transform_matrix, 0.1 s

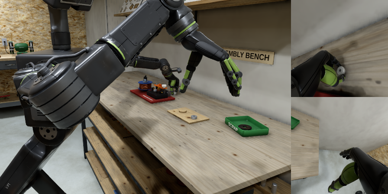R 501 -247 293, 0 0 -100, 100 0 0, 96, tips 15 -12 123, 21 106 124, 4 106 125, -13 107 122, -28 104 102. L 410 761 17, 0 0 -100, -52 -85 0, 12, tips 15 -28 124, 15 -65 125, 7 -44 63, -10 -43 56, -22 -41 51. Base. Camera 428 -825 435, -13 95 -27, 99 13 -1
right matrix: 0.000 1.000 -0.002 0.501 1.000 0.000 0.000 -0.247 0.000 -0.002 -1.000 0.293; gripper: 0.096; thumb: 0.015 -0.012 0.123; index: 0.021 0.106 0.124; middle: 0.004 0.106 0.125; ring: -0.013 0.107 0.122; little: -0.028 0.104 0.102
left matrix: 0.852 -0.523 0.000 0.410 -0.523 -0.852 -0.001 0.761 0.001 0.001 -1.000 0.017; gripper: 0.012; thumb: 0.015 -0.028 0.124; index: 0.015 -0.065 0.125; middle: 0.007 -0.044 0.063; ring: -0.010 -0.043 0.056; little: -0.022 -0.041 0.051
base: 0.000 0.000 0.000

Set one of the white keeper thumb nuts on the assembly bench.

left matrix: 0.852 -0.524 -0.001 0.409 -0.524 -0.852 -0.002 0.761 0.000 0.002 -1.000 0.018; gripper: 0.015; thumb: 0.015 -0.025 0.124; index: 0.015 -0.068 0.125; middle: 0.007 -0.045 0.063; ring: -0.010 -0.043 0.055; little: -0.021 -0.041 0.051
